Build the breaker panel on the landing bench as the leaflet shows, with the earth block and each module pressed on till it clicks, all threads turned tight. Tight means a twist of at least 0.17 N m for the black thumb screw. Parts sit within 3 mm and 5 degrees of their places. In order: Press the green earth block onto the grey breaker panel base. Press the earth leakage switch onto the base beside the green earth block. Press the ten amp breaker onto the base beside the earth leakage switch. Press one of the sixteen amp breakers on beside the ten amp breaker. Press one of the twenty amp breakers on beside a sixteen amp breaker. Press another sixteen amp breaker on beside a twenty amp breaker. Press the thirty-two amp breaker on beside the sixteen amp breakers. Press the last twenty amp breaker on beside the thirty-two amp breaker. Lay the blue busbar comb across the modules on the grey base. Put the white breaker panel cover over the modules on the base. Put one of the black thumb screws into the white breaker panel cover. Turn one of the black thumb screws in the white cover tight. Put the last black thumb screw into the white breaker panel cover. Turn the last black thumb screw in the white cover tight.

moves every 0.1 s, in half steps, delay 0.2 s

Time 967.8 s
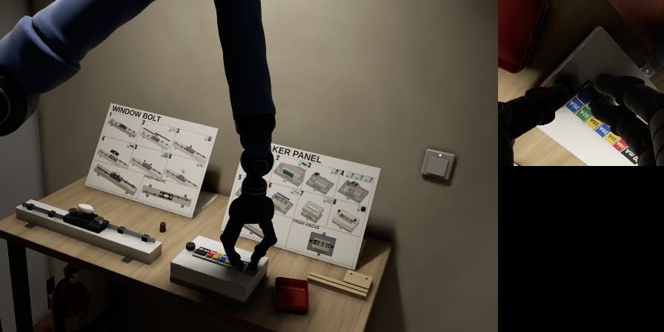C524 R513680523500600500408500461022t500477677i515522678m485521678e481486517

R511498488501406497500
R512498489500406500500
R513498494500404500500
R514498495501402497500e504518541
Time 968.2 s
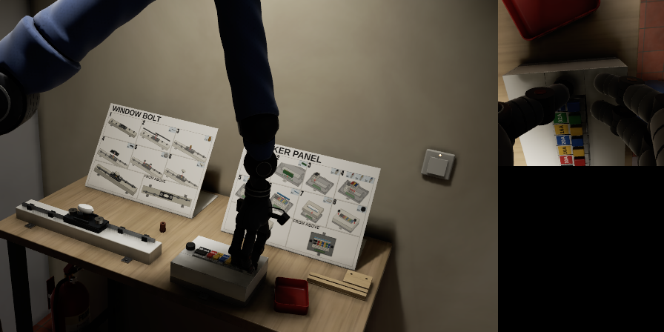C524 R516680520501600500455500411022t500477677i515522678m485521678e480487524

R513496498501400497500
R514496503500402500500
R513498505500402500500
R513498505501400497500
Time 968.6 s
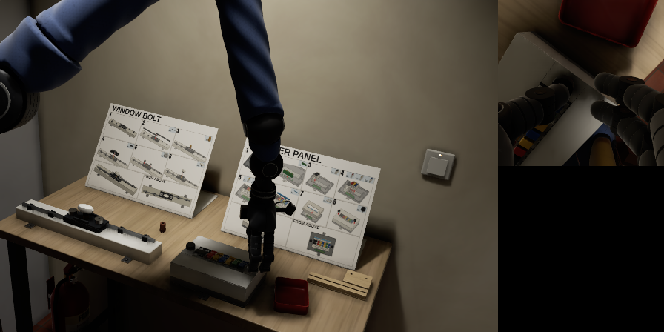C524 R519680520500600500536500407022t500477677i515522678m485521678e479489534

R510498508501402497500e500522543
R507500510500400500500e502526549
R505504514500398500500
R502506511502420499500
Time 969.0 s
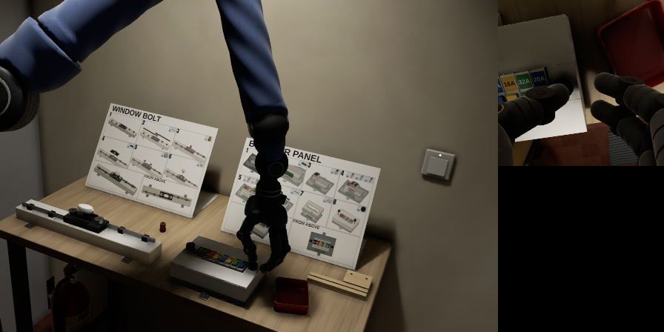C524 R522680522500600500590500456022t500477677i515522678m485521678e478493543

R499510503502462499500
R498510494500514500500
R497510485500564500500
R495508482502594499500e521504459
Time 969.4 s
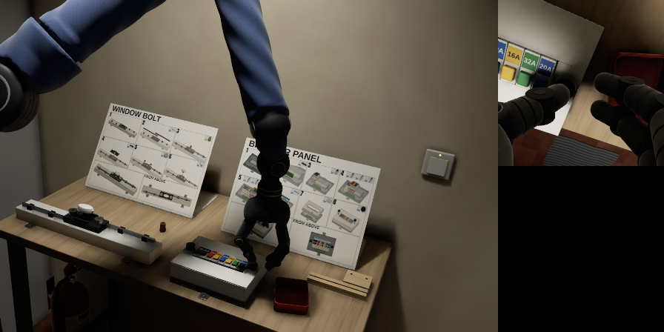C524 R522681524500600500599500490021t500478676i515522678m485521678e478495547

R490508482499606498500
R488508486499606498500t500498502
R485508488499604498500
R486508490499602498500
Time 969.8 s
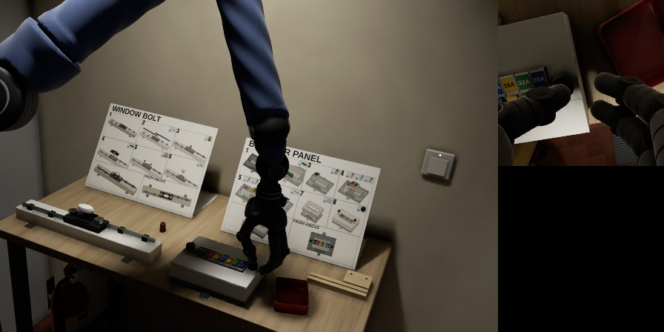C524 R521681521499600500571501430021t500478675i515522678m485521678e480493540

R486508493497602499500t500497503e515504468
R485508496498600501500e513504472
R484508498498602501500e513506469
R486508500497602499500t500496502e514506471
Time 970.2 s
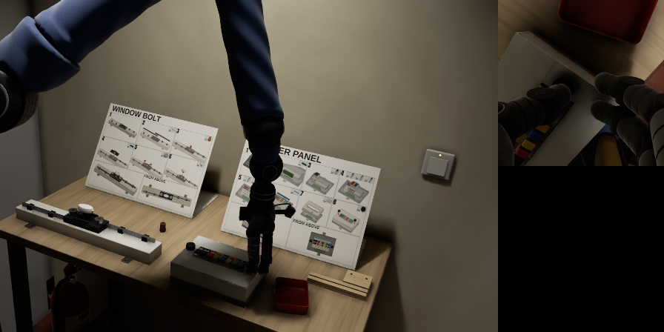C524 R518681520500600501506501400020t500479676i515522678m485521678e481490530

R487508502496600501500t500495502e515508473
R489508505497600502500t500494502e515510473
R490508507497598502500e516512474
R491508508499598503500t500493502e516512474
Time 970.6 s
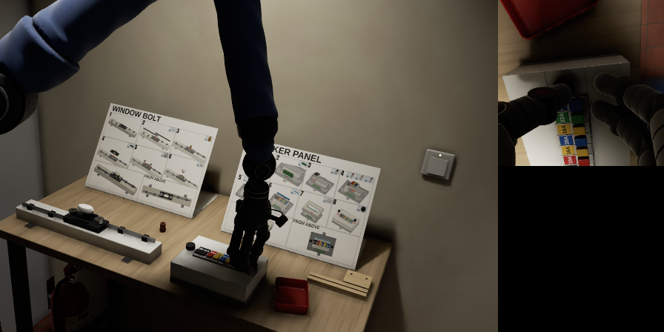C524 R514681521501600501437501422020t500479676i515522678m485521678e482488523

R494508509499598503500
R494508509498598504500t500492503
R497508509498598504500t500491503
R500508510499598503500
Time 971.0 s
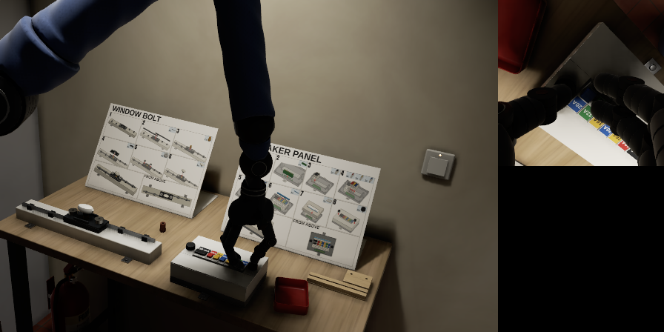C524 R513681524501600501402502482020t500479676i515522678m485521678e482488517

R501508509501598504500e523520473
R503508508502598503500t500491503e523522473
R506508506502598503500
R509508506502600503500t500491503
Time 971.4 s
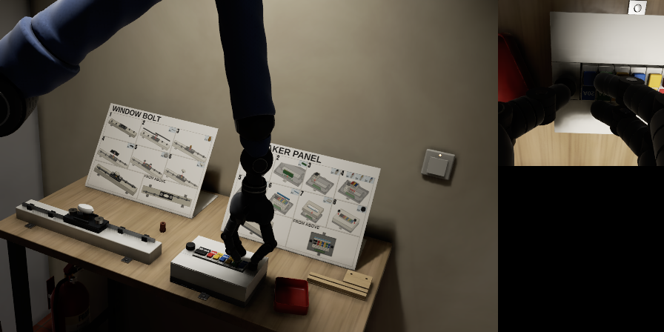C524 R514681527501600500414501550021t500478676i515522678m485521678e484488510

R509508503502602503500
R510508500502602503500t500491503
R512508499502602503500e524528467
R512508497501602502500e522528468
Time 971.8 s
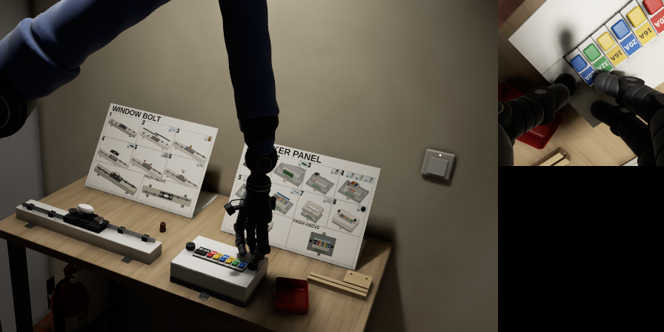C524 R517681529501600500469501595022t500477676i515522678m485521678e486490503

R513508494503600501500e523528463
R506508494503570501500
R499510496503532501500
hold
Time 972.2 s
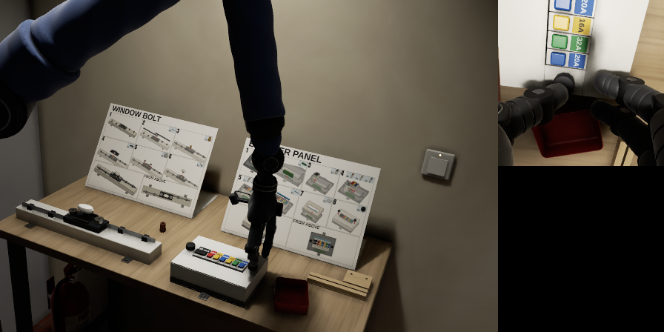C524 R520681529501600500539500592024t500475677i515522678m485521678e488492496

Rt500494502
hold
R493502497t500495502
R493494497502498499500
R489492498502468499500
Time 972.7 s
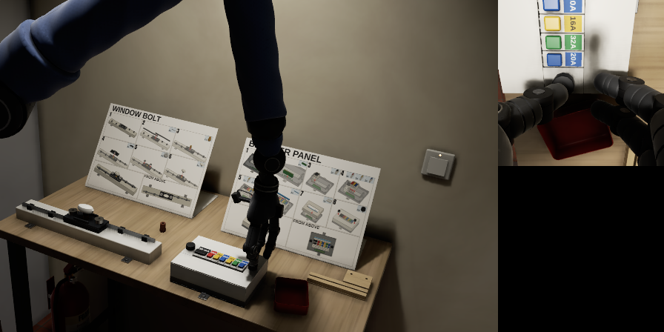C524 R520681529500600500545500589024t500475677i515522678m485521678e489493494

R484494501502426499500t500499501
R479496502502404499500t500504499
R480496499499402498500t500506498e495496542
R482496495499402498500e494496545
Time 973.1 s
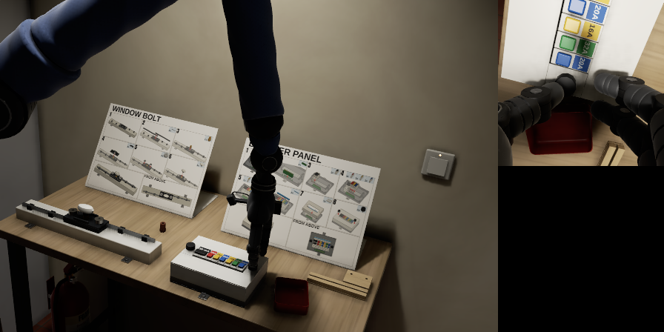C524 R518680529500600500510500600028t500471679i515522678m485521678e487491496

R483498492500402500500e495498539
R485498488500402500500e497500536
R488498486502404499500e498502533
R490498485502404499500
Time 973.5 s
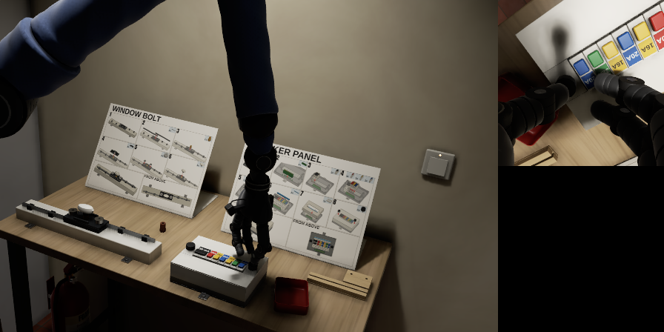C524 R515680528500600500440500580023t500477677i515522678m485521678e485488504

R492498484499404498500
R493498483499406498500
R495498482499406498500
R498498482502406499500
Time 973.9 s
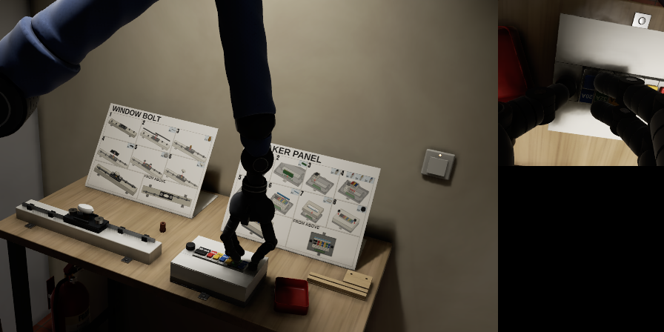C524 R513680525500600500401500513023t500477677i515522678m485521678e482487513

R502498482500408500500e502508532
R506498484500406500500e501510538
R507498486499406498500e502512535
R508498487501406497500e504512531
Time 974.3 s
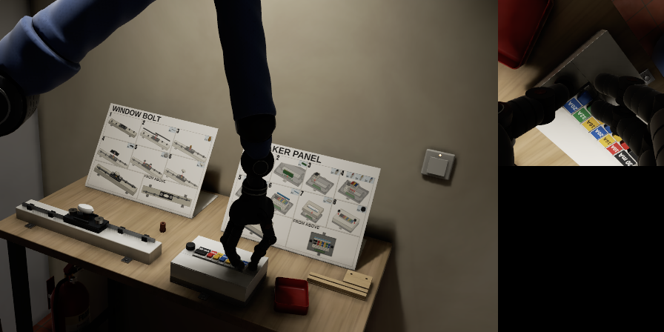C524 R514680522500600500412500453023t500477677i515522678m485521678e481487517

R512496489502404499500e506514530
R513498491500402500500e507516532
R514498493499402498500e506518534
R515498497501402497500e505518535
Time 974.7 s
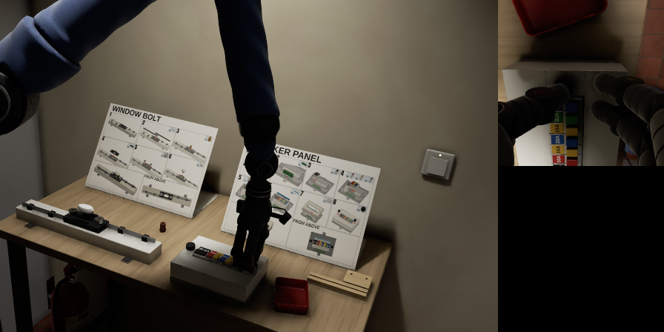C524 R516680520500600500465500406023t500477677i515522678m485521678e480487525

R514496500502402499500e506520537
R512496504500402500500
R512498507499402498500
R511498509502400499500
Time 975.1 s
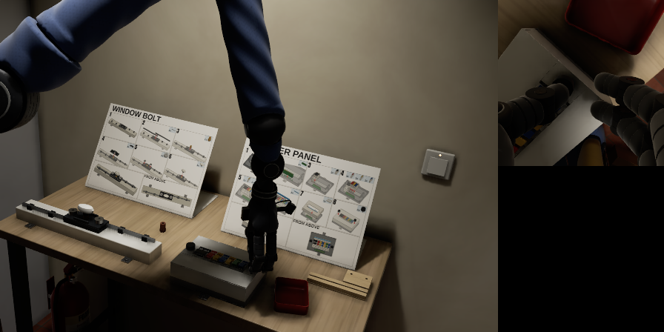C524 R520680520500600500537500407023t500477677i515522678m485521678e480490533

R508498509502398499500
R507502510501398497500e503526547
R503506512499406498500e504530545
R500510507500444500500e510526525
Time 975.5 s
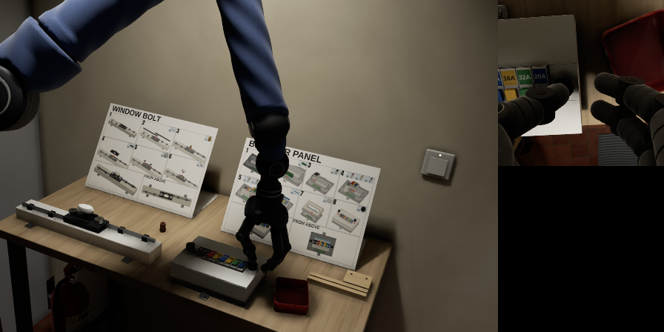C524 R522680523500600500591500458023t500477677i515522678m485521678e479492541

R499512498502492499500
R499510488502544499500
R498510482500584500500
R493510483500602500500t500498501
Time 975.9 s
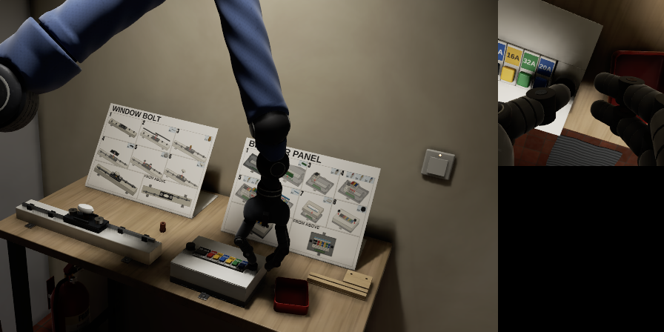C524 R522681524500600500599500485021t500478676i515522678m485521678e478495547

R488508486500606500500e520502458
R486508490499606498500t500497502e516502463
R484508491499604498500e516502463
R486508493499600498500
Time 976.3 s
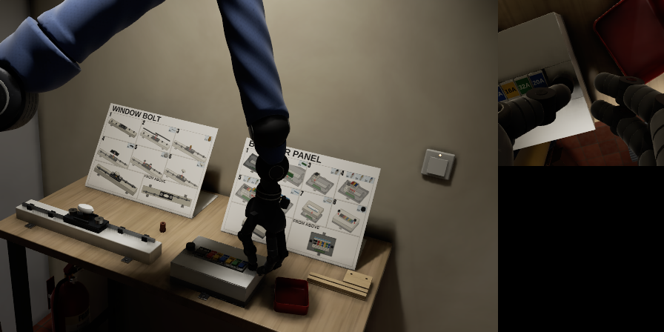C524 R521681520499600501563501422021t500478676i515522678m485521678e481492538

R485508496497602499500t500496502
R484508498497602499500
R486508500497602499500t500495503
R487508502498602501500e514508474
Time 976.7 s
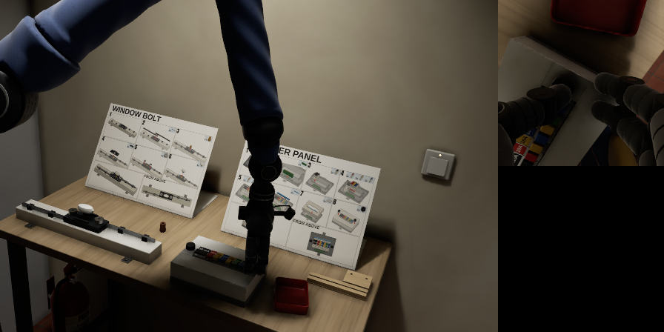C524 R517681520500600501485501401020t500479676i515522678m485521678e482489526

R489508505498600501500t500494503
R488508508497598502500
R491508508498598504500t500493503
R492508510499598503500t500492503
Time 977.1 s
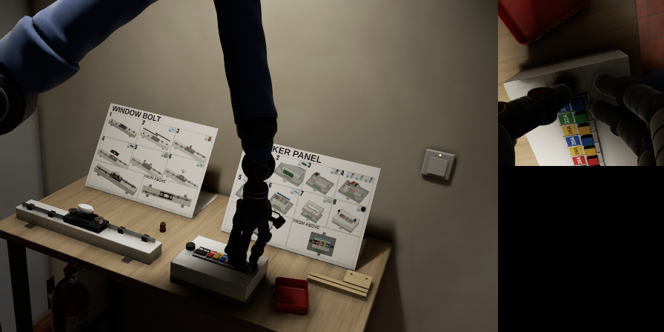C524 R514681522501600501429502429019t500480676i515522678m485521678e482488521

R494508509499596503500t500491503e519516478
R496508508498598504500t500491503
R498508511498598504500t500491503
R500508510501598504500t500491503
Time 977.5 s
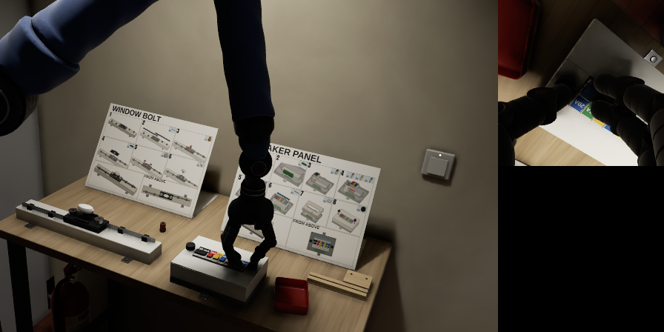C524 R513681525501600501400501501020t500479676i515522678m485521678e483488514

R504508509502598503500t500491503
R506508508502598503500t500491503e523524473
R507510507501598504500
R509510506502600503500t500491503
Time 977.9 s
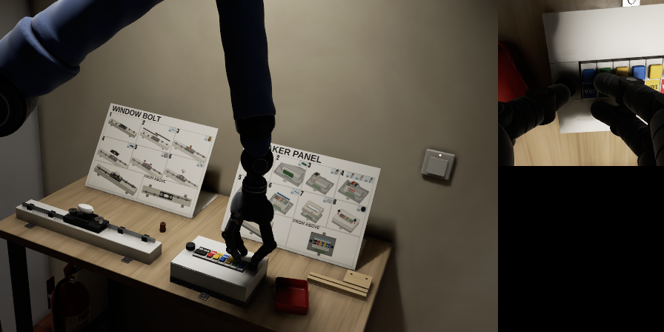C524 R515681528501600500425501566022t500478676i515522678m485521678e485489507

R511508502502602503500
R512510499502602503500
R512510497503602501500e522528465
R513510494503606501500
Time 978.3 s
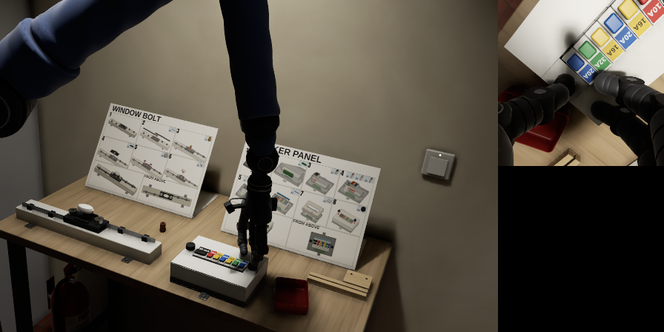C524 R517681529501600499479501598022t500477676i515522678m485521678e487491502

R508510494503586501500
R502510496503546501500
hold
R496510498
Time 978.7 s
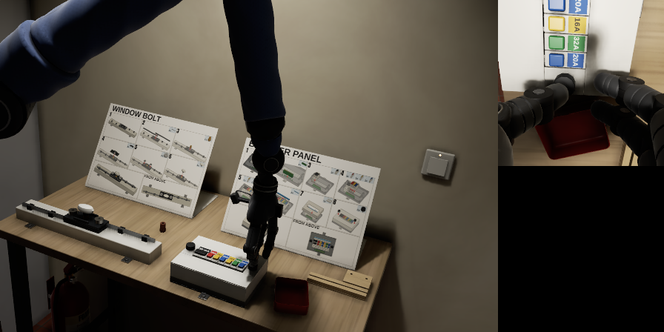C524 R520681529500600499544501590024t500476677i515522678m485521678e489493494

hold
R496506498t500494503
R496496498
R492492498502482499500t500495502
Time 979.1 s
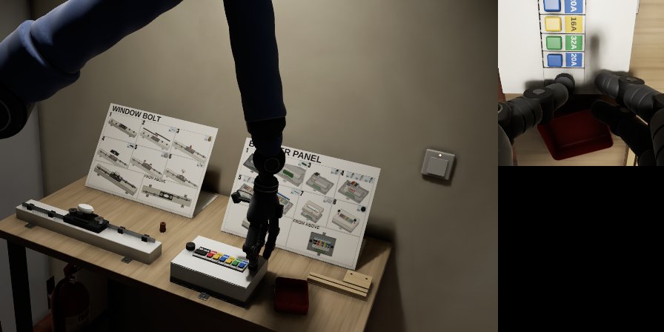C524 R520681529500600499544501590024t500475677i515522678m485521678e489493494

R486494500502442499500
R481494501502412499500t500503499e496494537
R480496499502402499500t500506498
R480498499499400498500t500506498
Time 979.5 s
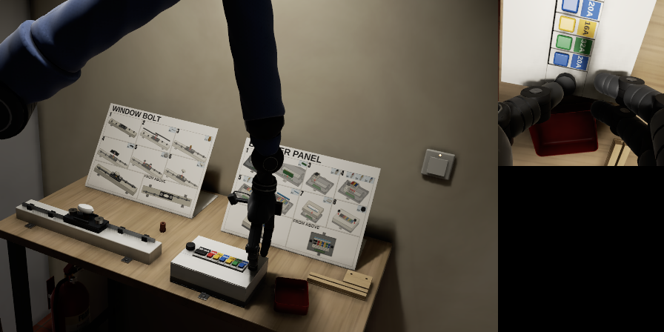C524 R519680529500600500518500598029t500471679i515522678m485521678e488492495

R482498495499402498500
R483498490500402500500
R485498486502402499500e497500536
R488498486502406499500
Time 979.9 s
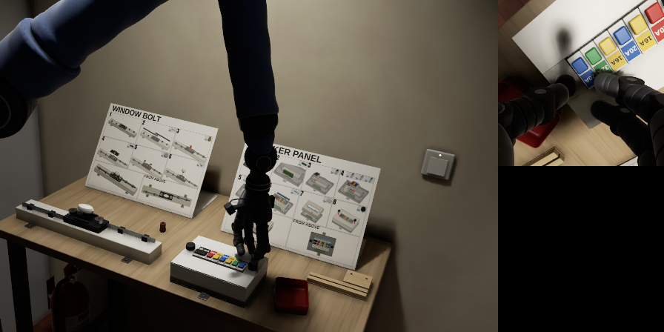C524 R515680529501600500446501584023t500477677i515522678m485521678e485489503

R490498485499408498500
R493498483499406498500
R495498482500406500500
R499498481500406500500e500506532
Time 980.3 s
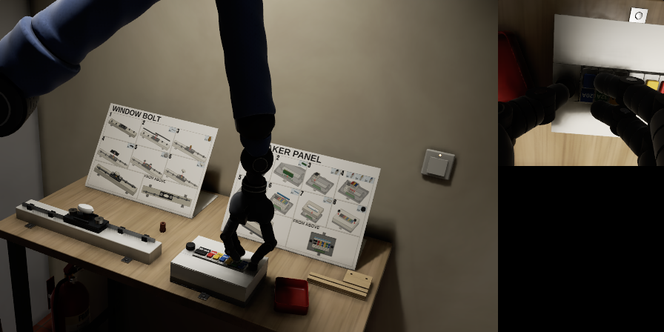C524 R513680526501600500404501528022t500477677i515522678m485521678e483487510

R500498483501406497500e500508536
R503496483501406497500e501508533
R506496484500406500500e503510529
R508498487500406500500e505514528
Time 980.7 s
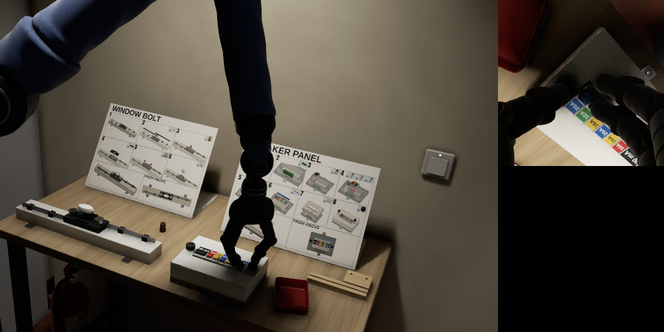C524 R514680522501600500413501451022t500477677i515522678m485521678e481487518

R511498488499404498500e505514533
R513498491501404497500e505516533
R513498494502404499500e505518533
R514498495500402500500e506518534
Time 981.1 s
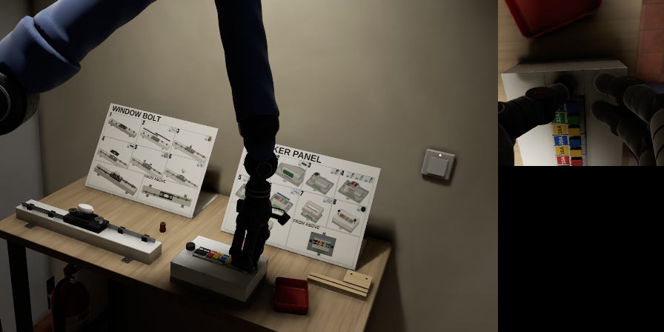C524 R516680520501600500466500406022t500477677i515522678m485521678e481488525

R516496499499402498500e506518537
R514498503501402497500e506520537
R512498504502402499500e504522538
R512496507500400500500
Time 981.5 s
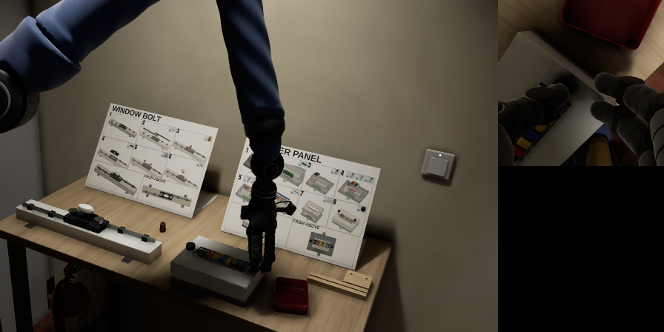C524 R519680520500600500530500405022t500477677i515522678m485521678e480489531

R511498509499398498500
R506502513501398497500
R503504512502400499500
R501508509500428500500
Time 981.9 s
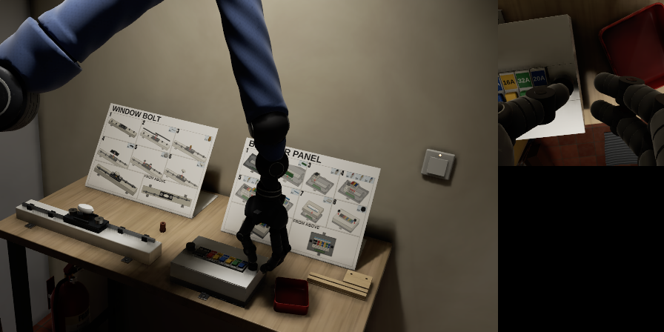C524 R522680522501600500587499451022t500477677i515522678m485521678e479492541

R501512502
R500512493502526499500e520518491
R497510485502572499500e523510470
R495510482500596500500e522504458
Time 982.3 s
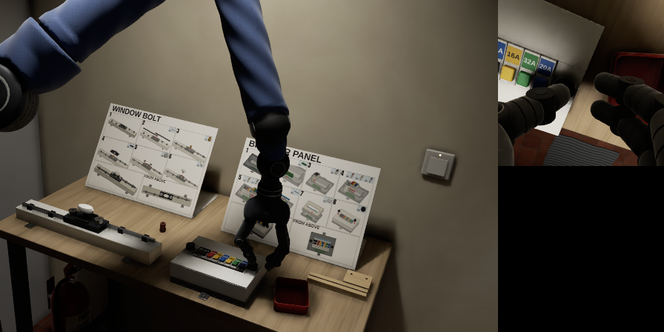C524 R522681524500600500599500488021t500478676i515522678m485521678e478494546

R492510484500604500500t500498501e519502456
R488508486499606498500e517502457
R486508490499604498500t500498501e516502460
R484508491499602498500
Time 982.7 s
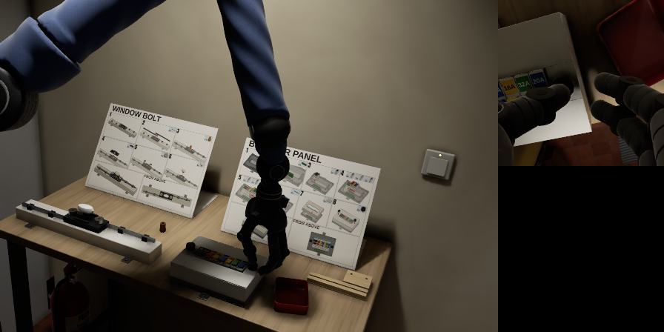C524 R521681521499600501562501421021t500478676i515522678m485521678e481492536

R484508494497602499500
R483508497497602499500t500497502
R484508498497600499500
R486508500497602499500e514506474
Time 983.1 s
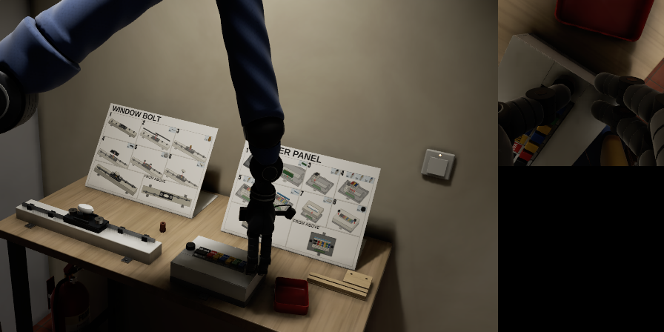C524 R517681520500600501501501400021t500478675i515522678m485521678e482490529

R486508505497602502500t500496503e514508478
R489508505497598502500e515510475
R490508507497598502500t500495503e515512475
R490508507499598503500t500494503e516514474
